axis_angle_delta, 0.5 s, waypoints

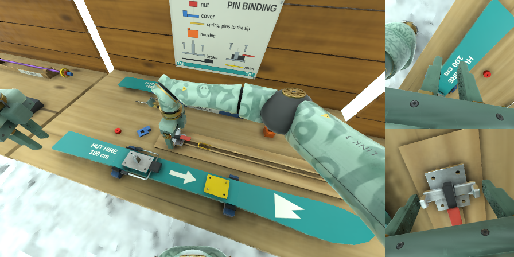R 553 68 41, 0 -1 -100, 96 -30 0, 94. L 432 403 189, 1 1 -100, 99 10 1, 24. Base. Head 0 49. Camera 221 0 504, 62 0 -78, 0 -100 0

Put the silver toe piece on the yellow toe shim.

right position: 0.2 -0.2 0.0; rotation: 0.96 -0.13 -0.24 0.3; gripper: 7.2
left position: 0.1 -0.1 0.0; rotation: -0.01 0.85 0.53 0.3
base: 0.0 0.0 0.0
